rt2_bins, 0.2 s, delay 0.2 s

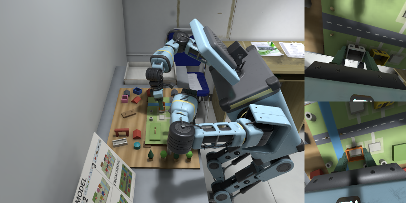R 465 -131 72, -20 -1 -98, -1 100 0, 45. L 339 38 49, 0 0 -100, 1 -100 0, 55. Base. Camera 473 1008 952, 3 -80 -60, -100 -3 -1

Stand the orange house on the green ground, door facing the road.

0 128 128 128 128 128 128 162 128 128 128 128 128 128 127 128 128 128
